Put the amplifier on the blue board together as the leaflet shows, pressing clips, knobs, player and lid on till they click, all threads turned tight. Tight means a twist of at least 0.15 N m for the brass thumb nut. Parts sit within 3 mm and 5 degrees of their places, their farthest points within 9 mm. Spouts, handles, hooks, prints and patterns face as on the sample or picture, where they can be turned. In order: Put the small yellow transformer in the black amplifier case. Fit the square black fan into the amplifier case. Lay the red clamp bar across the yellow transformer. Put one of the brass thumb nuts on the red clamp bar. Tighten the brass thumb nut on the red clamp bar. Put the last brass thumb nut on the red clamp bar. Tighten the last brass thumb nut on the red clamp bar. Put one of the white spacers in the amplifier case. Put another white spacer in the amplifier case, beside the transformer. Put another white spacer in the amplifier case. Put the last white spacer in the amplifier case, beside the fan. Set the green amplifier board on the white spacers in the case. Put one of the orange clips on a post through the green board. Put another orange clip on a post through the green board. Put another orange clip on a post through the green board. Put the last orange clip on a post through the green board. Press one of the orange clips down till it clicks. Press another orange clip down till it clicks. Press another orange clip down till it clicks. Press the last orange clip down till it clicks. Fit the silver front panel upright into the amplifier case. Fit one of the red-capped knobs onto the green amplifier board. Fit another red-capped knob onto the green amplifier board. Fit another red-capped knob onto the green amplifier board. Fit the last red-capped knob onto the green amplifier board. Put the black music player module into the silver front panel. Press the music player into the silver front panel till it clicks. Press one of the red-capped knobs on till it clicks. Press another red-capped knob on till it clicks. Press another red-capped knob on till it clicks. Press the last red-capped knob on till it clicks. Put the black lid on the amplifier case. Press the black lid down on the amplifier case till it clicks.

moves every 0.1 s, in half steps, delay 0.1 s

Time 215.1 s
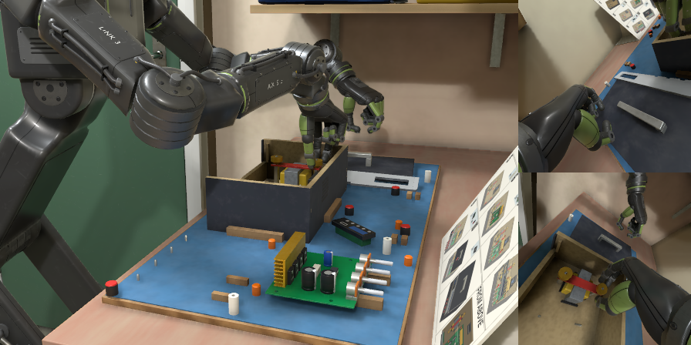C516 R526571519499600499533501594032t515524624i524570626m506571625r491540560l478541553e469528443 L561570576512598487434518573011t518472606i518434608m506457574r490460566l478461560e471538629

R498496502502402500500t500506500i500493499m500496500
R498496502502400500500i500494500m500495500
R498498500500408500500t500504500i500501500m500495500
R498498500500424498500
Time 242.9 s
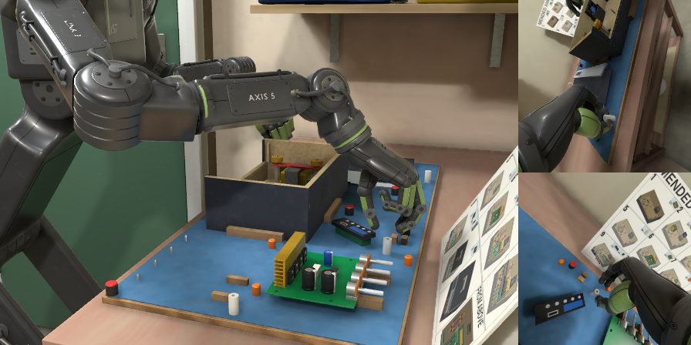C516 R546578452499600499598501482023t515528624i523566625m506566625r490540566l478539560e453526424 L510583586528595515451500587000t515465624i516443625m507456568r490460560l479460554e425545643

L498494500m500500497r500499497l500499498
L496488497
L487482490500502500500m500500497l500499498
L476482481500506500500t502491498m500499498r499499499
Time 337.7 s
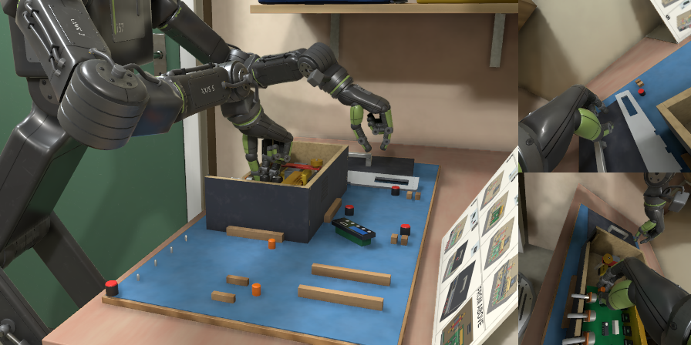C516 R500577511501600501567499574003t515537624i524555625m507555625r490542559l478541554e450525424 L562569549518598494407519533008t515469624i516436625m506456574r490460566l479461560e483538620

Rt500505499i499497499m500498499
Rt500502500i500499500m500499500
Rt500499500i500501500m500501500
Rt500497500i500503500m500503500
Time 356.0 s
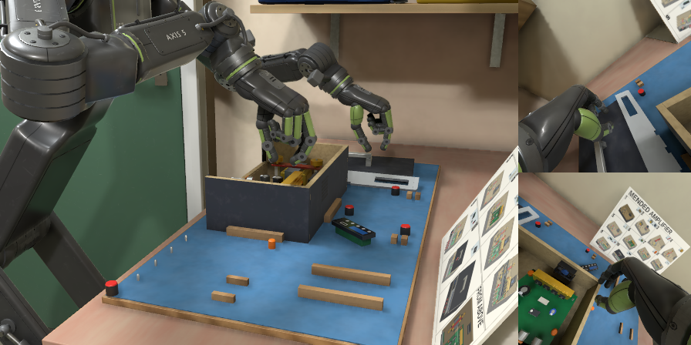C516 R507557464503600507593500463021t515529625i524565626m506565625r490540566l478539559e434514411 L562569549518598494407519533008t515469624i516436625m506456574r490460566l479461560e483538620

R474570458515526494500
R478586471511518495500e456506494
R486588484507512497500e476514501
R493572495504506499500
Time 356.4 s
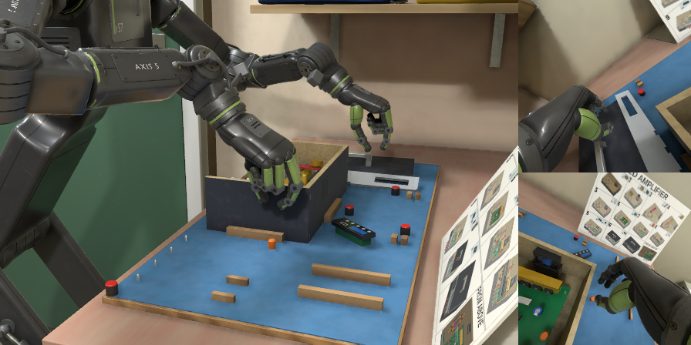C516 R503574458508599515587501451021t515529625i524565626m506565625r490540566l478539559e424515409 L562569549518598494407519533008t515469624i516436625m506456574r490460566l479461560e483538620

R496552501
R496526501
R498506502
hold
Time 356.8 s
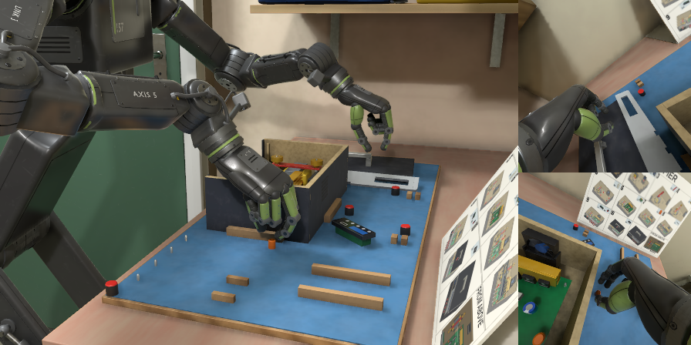C516 R502581457508599515587501450021t515529625i524565626m506565625r490540566l478539559e423518410 L562569549518598494407519533008t515469624i516436625m506456574r490460566l479461560e483538620

hold
hold
R497510504
R497524504498502500500
R497526504
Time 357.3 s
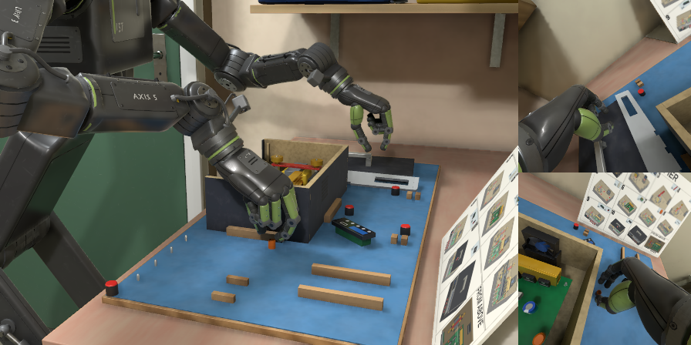C516 R502584458508599515586501450021t515529625i524565626m506565625r490540566l478539559e423519411 L562569549518598494407519533008t515469624i516436625m506456574r490460566l479461560e483538620

R498520502
R498510502
hold
R498500502
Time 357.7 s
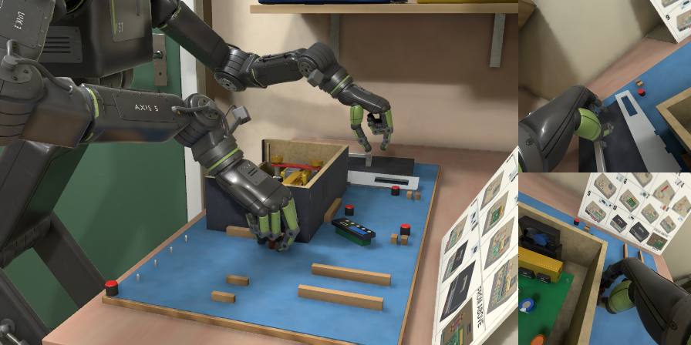C516 R502587458508599514586500449021t515529625i524565626m506564625r490540566l478539559e423521412 L562569549518598494407519533008t515469624i516436625m506456574r490460566l479461560e483538620

Rt500506500i500494500m500496501
hold
Rt500506499i500493499m500495500
Rt500506500i500493500m500494500
Ri500494500
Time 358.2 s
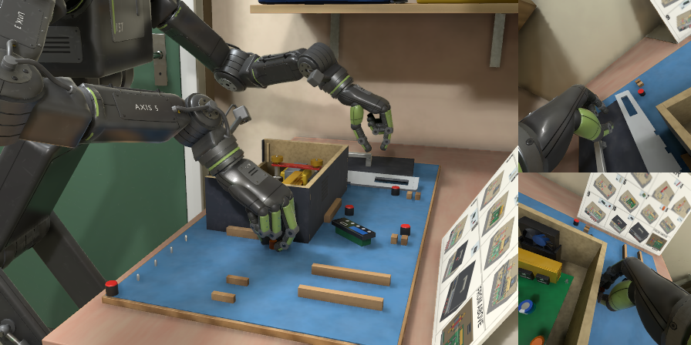C516 R503587458508599514586500449008t515536624i524557626m506561626r490540566l478539559e423521412 L562569549518598494407519533008t515469624i516436625m506456574r490460566l479461560e483538620

Rt500504500i499494500m500494500
Rt500499499i499498499m500493499
Rm500495499
Rt501508498i499496499m500497498r500500499
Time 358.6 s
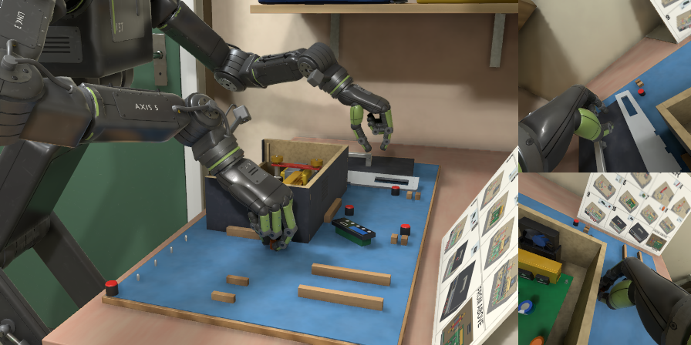C516 R503586458508599514586500449005t515535624i524553626m506557626r490540566l478539559e423521412 L562569549518598494407519533008t515469624i516436625m506456574r490460566l479461560e483538620

Rt501511498i499495499r500500497l501500497
hold
Rm500496498r500500497
Rr500500497l500500498
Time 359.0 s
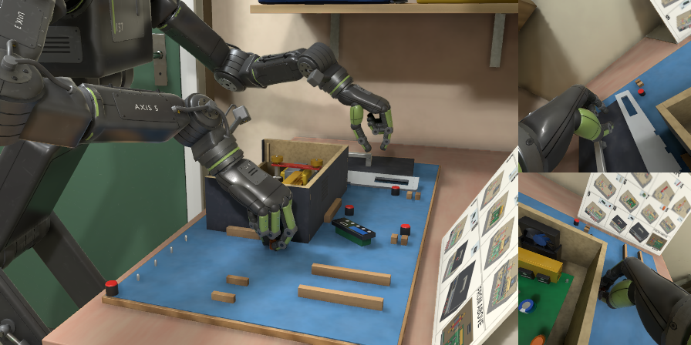C516 R502587458508599514586500449002t515538625i524553626m507558626r490540562l479539556e423521412 L562569549518598494407519533008t515469624i516436625m506456574r490460566l479461560e483538620

hold
hold
R498486502r500501498l500501499
R497466504500498500500
R500440502500494498500t501507498i499496499m499496499l500501499
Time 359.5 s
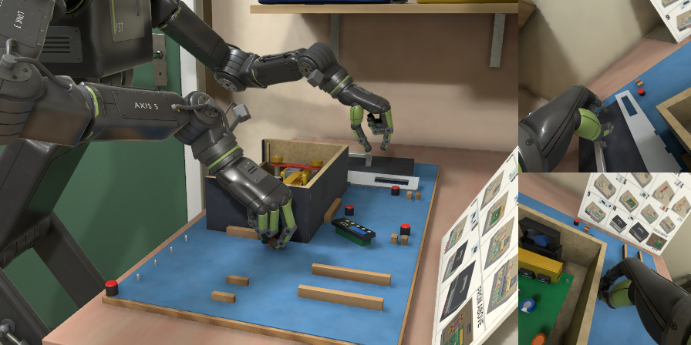C516 R502584458508599514586500450002t515538625i524553626m507558625r490541560l478540554e423519411 L562569549518598494407519533008t515469624i516436625m506456574r490460566l479461560e483538620

R499426504500488500500t501506498i499497499
R501422506498478500500m500497499r500500501
R503426508498468498500l501500501
R503442508500462498500
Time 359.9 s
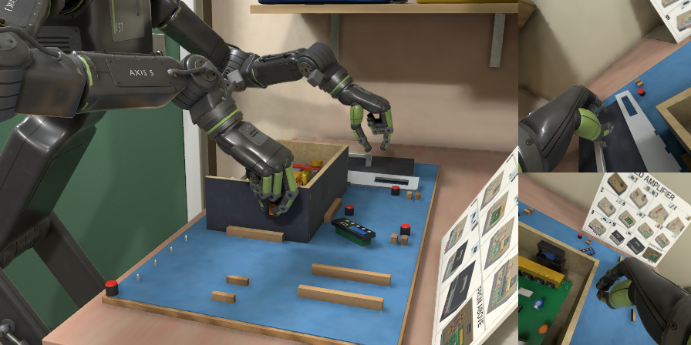C516 R503568459506599515593499464003t515538625i524553626m506558626r490541560l479541554e422511408 L562569549518598494407519533008t515469624i516436625m506456574r490460566l479461560e483538620

R501458506500462500500
R501470506500462500500
R501476508500462498500
R503480508500462498500
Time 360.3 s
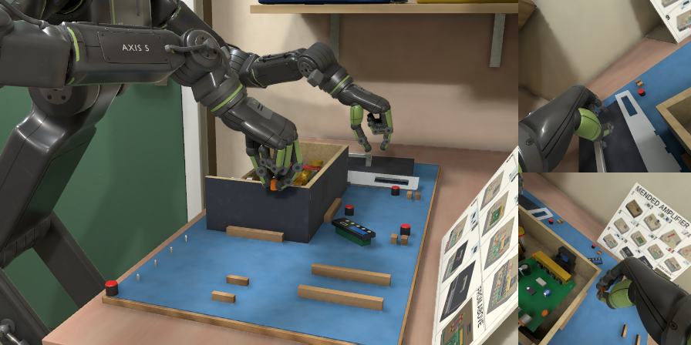C516 R503561460502599516600499491003t515538625i524553626m506558626r490541560l479541555e419505405 L562569549518598494407519533008t515469624i516436625m506456574r490460566l479461560e483538620

R503482507500462500500
R501484508500462500500
R501486508500460500500
R501488508500460500500
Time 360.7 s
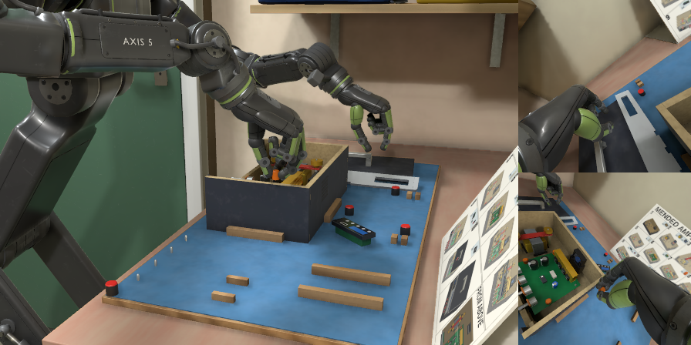C516 R504558462497599517598499520003t515538625i524553626m506558626r490541560l479541555e419502405 L562569549518598494407519533008t515469624i516436625m506456574r490460566l479461560e483538620

R501490508500462500500
R501492508500462500500
R501492508500460500500
R501492510498460500500
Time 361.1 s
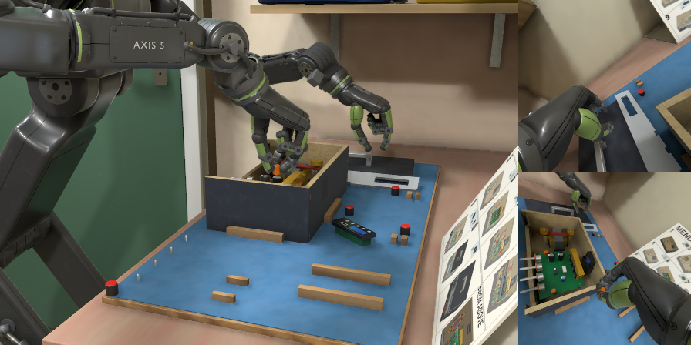C516 R504557463492598516588499547003t515538625i524553626m506558626r490541560l479541555e422503405 L562569549518598494407519533008t515469624i516436625m506456574r490460566l479461560e483538620

R501492510498462500500e526502504
R501492510500462500500e529506506
R501494508500462500500e531512508
R501496510500460500500
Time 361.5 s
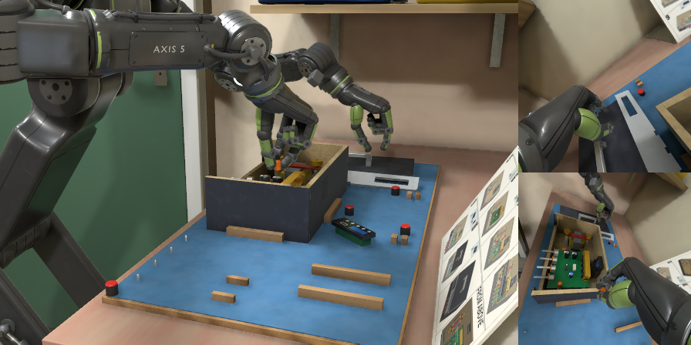C516 R505556465488598513571500570003t515538625i524553626m506558626r490541560l479541555e428504407 L562569549518598494407519533008t515469624i516436625m506456574r490460566l479461560e483538620

R501496508500460500500
R501496508498462500500
R501496510498462500500
R501496510500462500500
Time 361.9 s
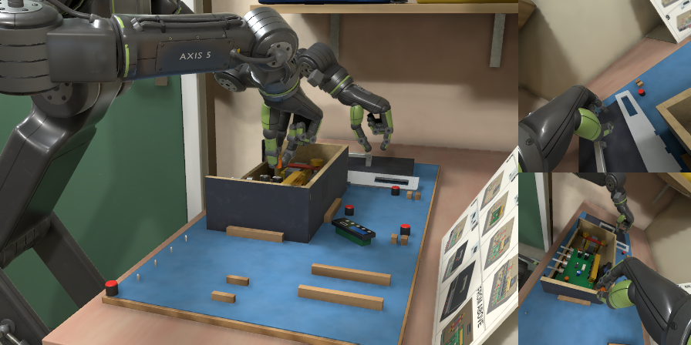C516 R505555466485598508548500588003t515538625i524553626m506558626r490541560l479541555e435507409 L562569549518598494407519533008t515469624i516436625m506456574r490460566l479461560e483538620

R501496510500462500500
R501498510498462500500
R501498510498462500500
R499498510500462500500
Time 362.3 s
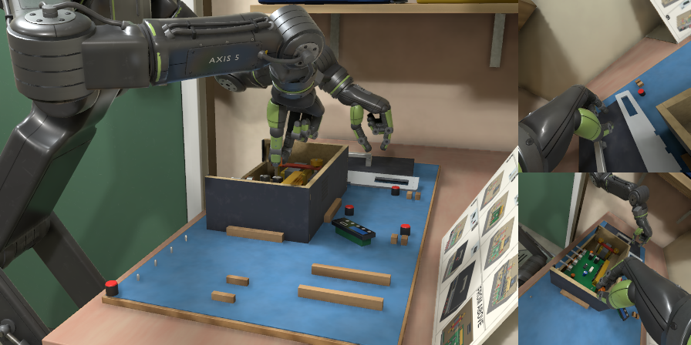C516 R506555468483598504521500598003t515538625i524553626m506558626r490541560l479541555e443510413 L562569549518598494407519533008t515469624i516436625m506456574r490460566l479461560e483538620

R499498510500462500500
R499500510498462500500
R499502510498460500500
R499500510498462500500e539500524
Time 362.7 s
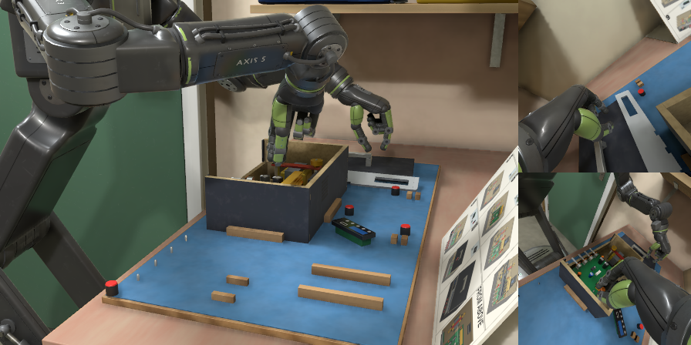C516 R506556469483599499492500600003t515538625i524553626m506558626r490541560l479541555e451511418 L562569549518598494407519533008t515469624i516436625m506456574r490460566l479461560e483538620

R499500510500462500500e539496524
R499502510500462500500
R499502510500462500500
R499502510498462500500
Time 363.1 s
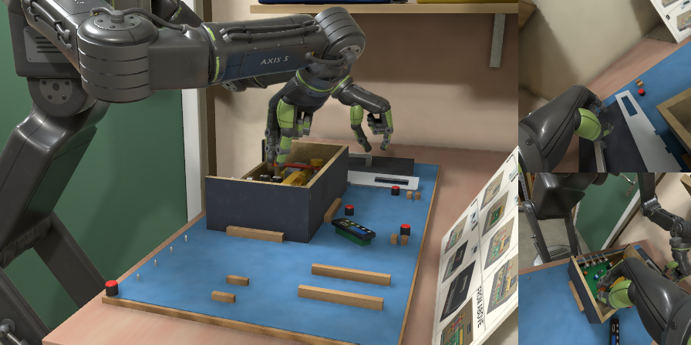C516 R506556471484599494464499593003t515538625i524553626m506558626r490541560l479541555e459511423 L562569549518598494407519533008t515469624i516436625m506456574r490460566l479461560e483538620

R499502510498462500500
R499504510498462500500
R497506510500462500500
R497506508500462498500e526484518
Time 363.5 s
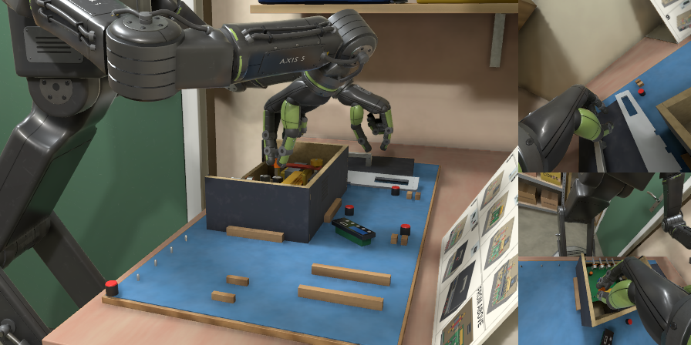C516 R506558473486598490439500579003t515538625i524553626m506558626r490541560l479541555e465512428 L562569549518598494407519533008t515469624i516436625m506456574r490460566l479461560e483538620

R497506508500462498500e532468517
R497506508500462500500e532464519
R497508508500462500500e529470520
R497510508500462498500e529476522
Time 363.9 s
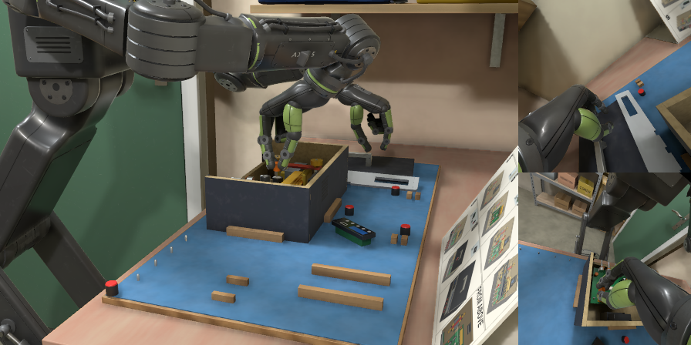C516 R506560474490599487419500559003t515538625i524553626m506558626r490541560l479541555e471505432 L562569549518598494407519533008t515469624i516436625m506456574r490460566l479461560e483538620

R497512508500462500500e527478524
R497512508500462500500e523482523
R497516508498462500500e523484525
R497518506498462500500e523482525
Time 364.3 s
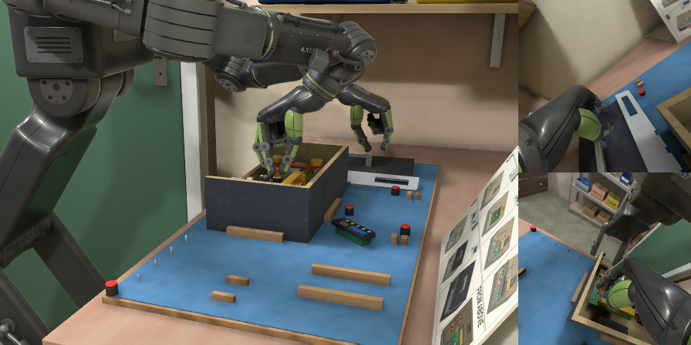C516 R506563476495599484406500533003t515538625i524553626m506558626r490541560l479541555e475501436 L562569549518598494407519533008t515469624i516436625m506456574r490460566l479461560e483538620

R499518504500462500500e524480528
R502522502500466500500e519490525
R502522500500472502500
R502522500500482502500
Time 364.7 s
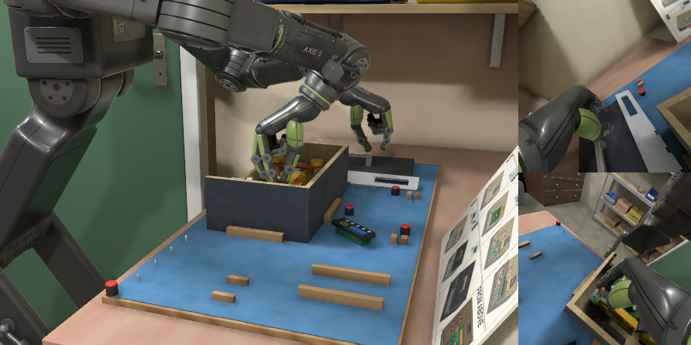C516 R506568476498599483400499508003t515538625i524553626m506558626r490541560l479541555e479499441 L562569549518598494407519533008t515469624i516436625m506456574r490460566l479461560e483539620

R502522498500490502500
R500522498500494500500
R498522500500496500500
R498512500
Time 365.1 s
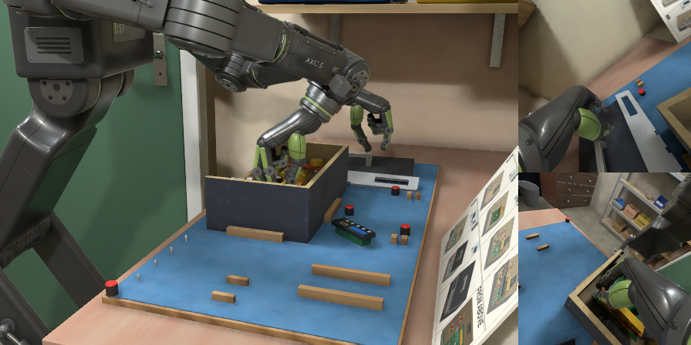C516 R507573476498599483400498502003t515538625i524553626m506558626r490541560l479541555e480501443 L562569549518598494407519533008t515469624i516436625m506456574r490460566l479461560e483538620

hold
R498498500
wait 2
R498500502
R500502502
R500506502
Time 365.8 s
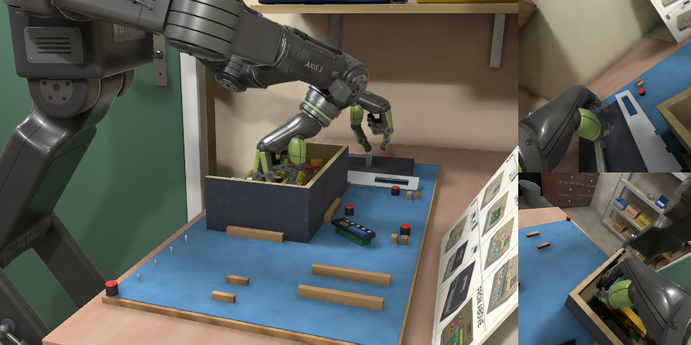C516 R507574476498599483400499502003t515538625i524553626m506558626r490541560l479541555e480502444 L562569549518598494407519533008t515469624i516436625m506456574r490460566l479461560e483538620

R498510500
R498510500
R498508500
hold
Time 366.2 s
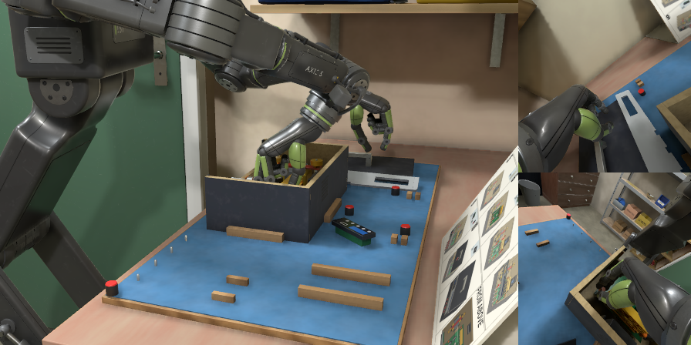C516 R507576476498599483400498502003t515538625i524553626m506558626r490541560l479541555e480503445 L562569549518598494407519533008t515469624i516436625m506456574r490460566l479461560e483538620

hold
hold
Lt504499501i499496501m500500501
Lt527488498i499478501m499498517r500500506l500500501
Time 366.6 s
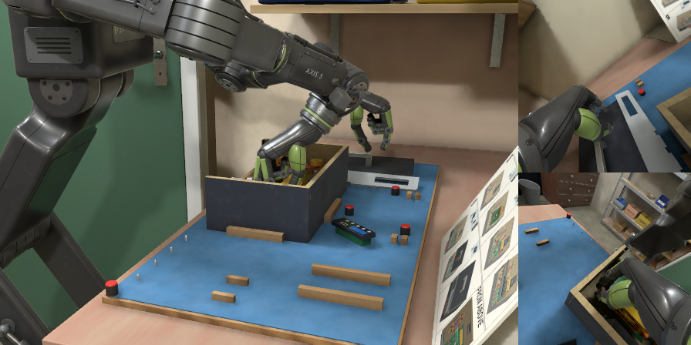C516 R507577476498599483400498502003t515538625i524553626m507559626r490541560l479541555e480503445 L562569549518598494407519533008t516469624i515435626m507456574r490460566l479461560e483538620

Lt545469485i502448492m497473545r499493531l500500514
Lt544453469i506437479m495422543r494453552l493479540
Lt519446458i510452476m496396506r494408531l482437537
Lt494456464i509476483m501424481r494411499l481423510
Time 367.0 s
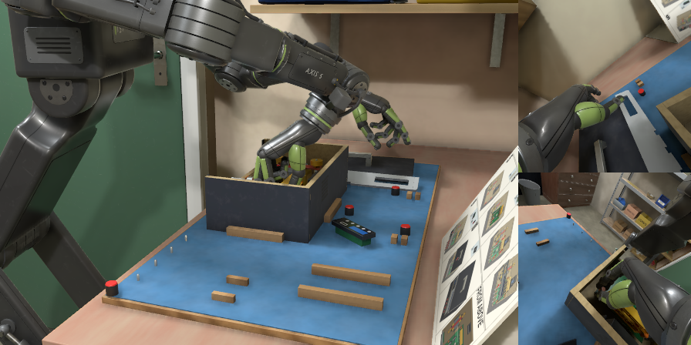C516 R507577476498599483400498502003t515538625i524553626m507559626r490541560l479541555e480503445 L562569549518598494407519533032t570422595i521369609m501380624r487411621l471437602e483538620

Lt492476479i506491492r496449481l488442484
Lt496494494i501500501m502494495r499486491l497477485
Lt500508506i494523518m500520514r500506504
Lt493522514i490556527m500569520r502546517l501516510
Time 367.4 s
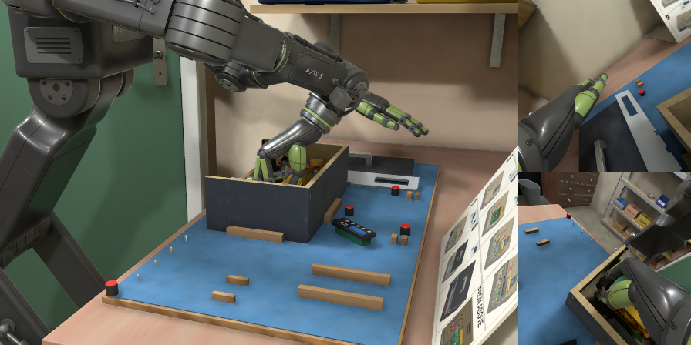C516 R507577476498599483400499502003t515538625i524553626m507559626r490541560l479541555e480503445 L562569549518598494407519533025t561401577i524367608m504354610r483364606l459380588e483538620

Lt482534512i493577519m501598487r505586496l510558512
Lt470541501i498565504m503577457r506582458l517577483
Lt472534493i501535496m500534457r505545452l514556459
Li501511497m501508477r502511471
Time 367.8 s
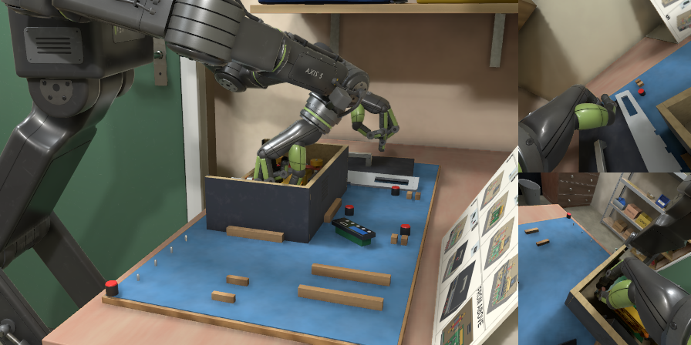C516 R507577476498599483400499502003t515538625i524553626m507559626r490541560l479541555e480503445 L562569549518598494407519533000t532445585i517449625m506455584r490459578l475460576e483538620

Lt491508495i500503499l503502487
Lt497503498m500500496r500500494l501500496
R498500502 L492492503t497503499i500501500
L481480505498500500500i500501500
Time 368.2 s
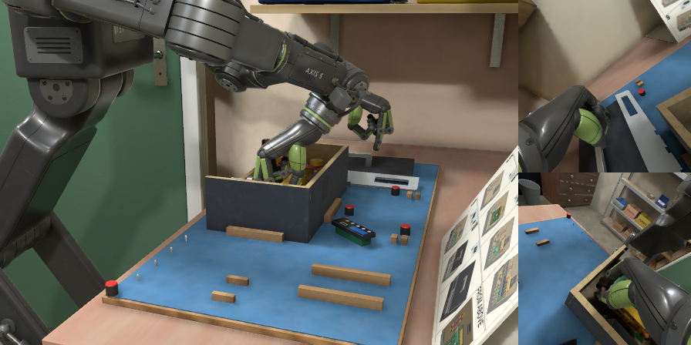C516 R507577476498599483400498502003t515538625i524553626m507559626r490541560l479541555e480503445 L561569549518598494407519533000t523454581i517451625m506456575r490460567l478462561e483538620

R498502500t500503499i500498499m500498499 L457478506496500497500e484498528
R498500500t499500500i500499500m500499500 L428486508493498495500
Rt500498500i500502500m500502500 L407488501491498495500
Rt500496500i499504500m500504500 L401480488489500492500
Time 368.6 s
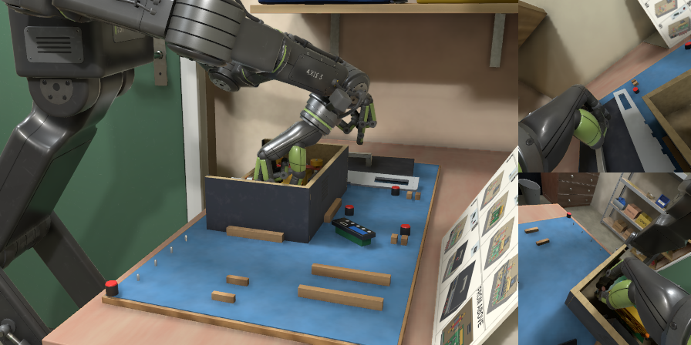C516 R507577476498599483400498502005t514537625i524554627m507560626r490541560l479541555e480504445 L548566550521597489408523531000t521456581i517452625m506456575r490460566l478462560e476540628

Rt500494499i500509499m500506499r500500501l500499501 L405472474487500494500
Rt501496500i500511500m500504500r500500502l500499502 L410466463486500496500
Ri500506499m500499500l500499503 L418470448488502500500
Ri500500499r500500502 L429484431489504507500e500526456
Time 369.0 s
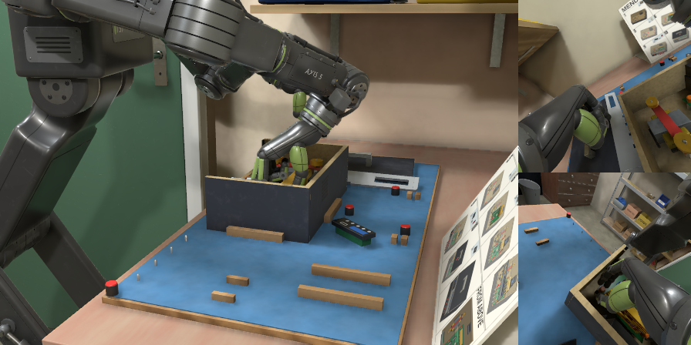C516 R507577476498599483400499502017t515532624i524564626m507564626r490541562l479540557e480504445 L529560542524595480409529529000t521456581i517452625m506456575r490460566l478462560e469546627

Rt500496500i500502500m500502500r500500502l500500502 L439500419490506511500e509528439
Rl500500502 L450512412494506513500e508528428
R498490500r499500502 L462524410494508511500e505526424
R500474500500502500500 L476534410495508507500e502522430
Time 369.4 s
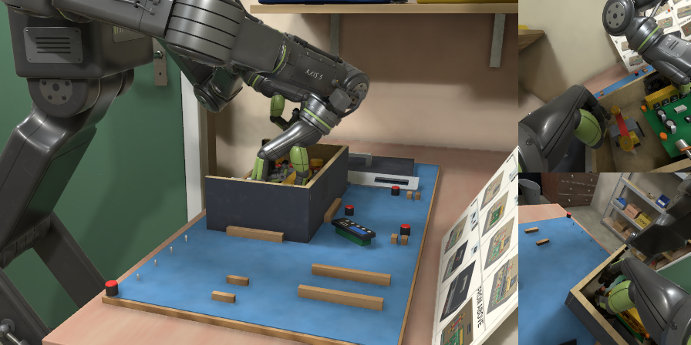C516 R507577476498599483400499502023t515528624i524566626m507566626r490541565l479539559e480503445 L518562523515595474408523532000t521456581i517452625m506456575r490460566l478462560e470552613

R500464502500504500500t500499500r500499501 L489536418495506505500
R500462502500508498500r500499501 L506528432495504503500
R502464502500514498500m500500499 L511524453496504501500
R506462503500520498500 L508524475
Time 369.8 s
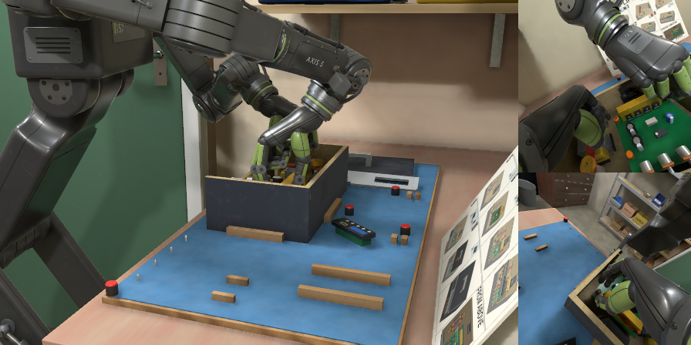C516 R508569476498599483400499508023t515528624i524566626m507566626r490540566l479539560e480500443 L518569508511595471409521535000t521456581i517452625m506456575r490460566l478462560e471555601

R509460505502528498500 L503518492
R511462506503534496500e497480490
R512468504503538496500 L498500502
R514474504501540496500
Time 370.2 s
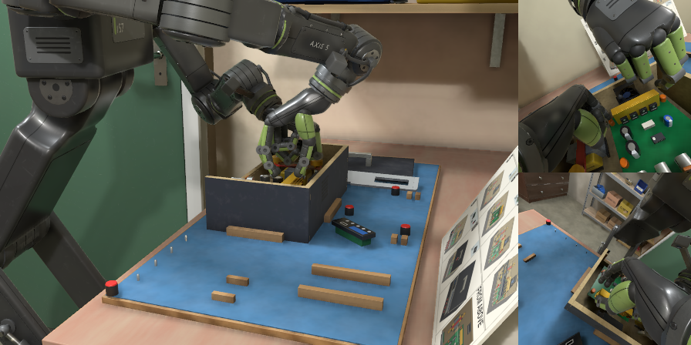C516 R510562477496599485405501532024t515528624i524566626m507566625r490540566l479539560e479496440 L519572506511595470409522535000t521456581i517452625m506456575r490460566l478462560e470555601

R514480504503540496500
R513482506503538496500
R513484506503538496500
R513486506503538496500
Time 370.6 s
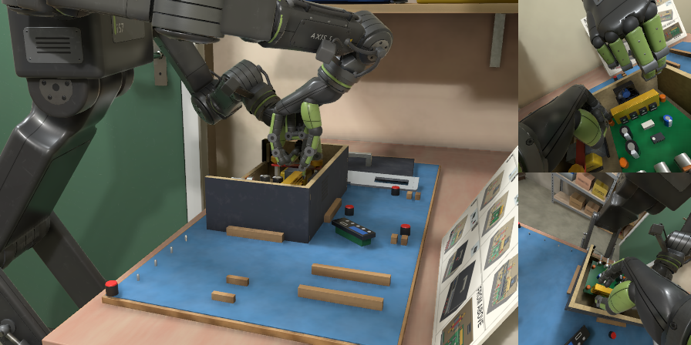C516 R514558478495599488419503558024t515528624i524566626m507566625r490540566l479539560e476496437 L519572506511595470409522535000t521456581i517452625m506456575r490460566l478462560e470555601

R514488504503538496500
R514490504501538496500e492492487
R513492506501538496500
R513492506503540496500
